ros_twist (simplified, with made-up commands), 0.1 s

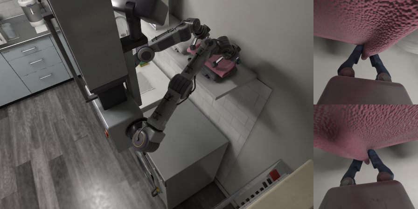R 621 -114 1582, 67 0 -74, 1 100 0, 10. L 622 100 1582, 67 -1 -74, 1 100 0, 13. Base. Camera -100 -638 2241, 29 58 -76, 86 -51 -7

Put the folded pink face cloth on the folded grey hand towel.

right_twist: {linear: {x: -0.006, y: -0.025, z: 0.027}, angular: {x: 0.00, y: 0.00, z: 0.00}}
right_gripper: {position: 0.050}
left_twist: {linear: {x: -0.005, y: 0.030, z: 0.030}, angular: {x: 0.00, y: 0.00, z: 0.00}}
left_gripper: {position: 0.053}
cmd_vel: {linear: {x: 0.000, y: 0.000}, angular: {z: 0.00}}
